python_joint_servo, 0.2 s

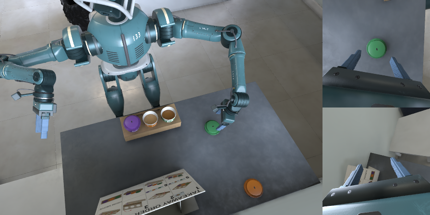R joints 95 87 -74 137 -126 88 -65, 431 -398 331, 73 -36 -58, -68 -47 -57, 80. L joints 103 56 -120 77 -66 74 -100, 499 367 105, -8 -19 -98, -91 41 0, 84. Torso joints 387. Base. Camera 873 -52 1080, -47 14 -87, 29 96 0
right.servo_j([1.666, 1.524, -1.286, 2.383, -2.206, 1.542, -1.137])
right.gripper.move(0.080)
left.servo_j([1.796, 0.974, -2.100, 1.352, -1.152, 1.295, -1.739])
left.gripper.move(0.084)
torso.move(0.387)
base.move(0.000, 0.000, 0.000)

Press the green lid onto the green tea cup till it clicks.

left.servo_j([1.715, 0.963, -2.104, 1.360, -1.172, 1.211, -1.732])
